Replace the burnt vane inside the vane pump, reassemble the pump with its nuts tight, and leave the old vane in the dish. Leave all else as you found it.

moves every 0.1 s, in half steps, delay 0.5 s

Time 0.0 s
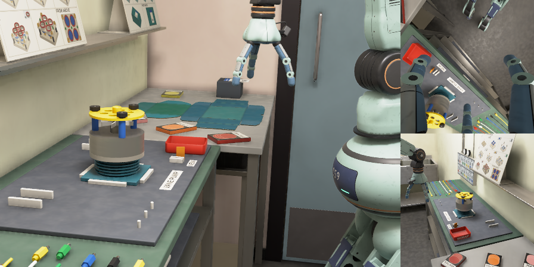C513 R539547605501600500518500402142t500418647i571541647m429541647e614451630

hold
B502502497
B509507488
B518514476
B526521465
B533525457
B539529450
B541531446
B541531446
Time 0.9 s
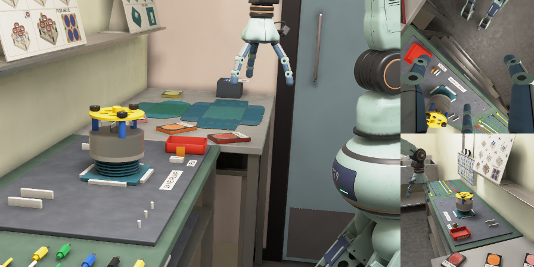C513 R536547605500600500514500401142t500418647i571541647m429541647e611451627

B541530447
B537527451
B531524458
B524519468
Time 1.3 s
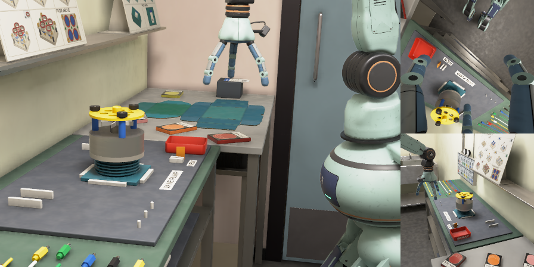C513 R520547602501600500502500400142t500418647i571541647m429541647e601451617

B516512479
B507505490
hold
hold
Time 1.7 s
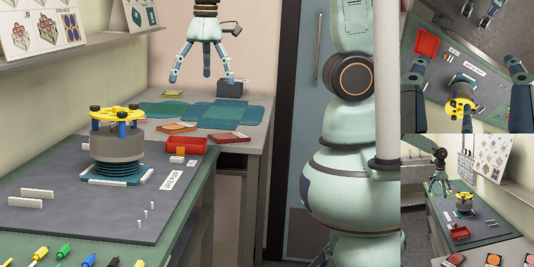C513 R502547603501600500486500401142t500418647i571541647m429541647e583451605

hold
hold
hold
hold
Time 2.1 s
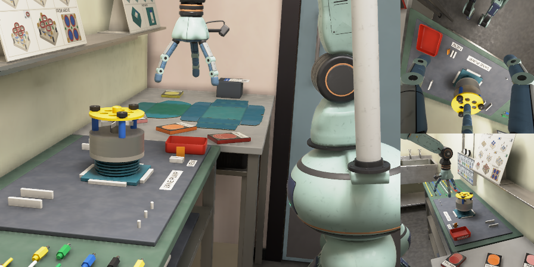C513 R495547604501600500481500402142t500418647i571541647m429541647e575451600

hold
E501505
E505524
E510547
